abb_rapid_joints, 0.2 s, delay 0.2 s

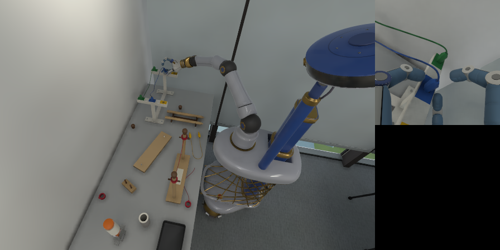R joints 56 57 15 63 71 40 -21, 689 -432 229, 91 6 -41, 10 -99 8, 45, tips 0 -31 133, 26 15 133, -27 15 133. Torso joints 539. Base. Camera 304 786 1175, 9 -62 -78, -98 -20 5
MoveAbsJ [55.8,56.8,15.2,63.1,71.2,39.6,-20.6], vmax, fine, tool0;
g_MoveTo 45.0;
Set_thumb [0.0,-30.6,132.9];
Set_index [25.8,15.2,132.7];
Set_middle [-26.8,15.5,132.5];
Set_torso [539.0];
Set_base [0.0,0.0,0.0];

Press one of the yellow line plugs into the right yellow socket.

MoveAbsJ [57.1,54.7,15.4,65.5,71.3,40.2,-21.0], vmax, fine, tool0;
g_MoveTo 45.2;
Set_thumb [0.0,-30.4,133.1];
Set_index [26.0,15.4,132.7];
Set_middle [-26.7,15.4,132.6];
Set_base [0.1,-0.1,0.0];
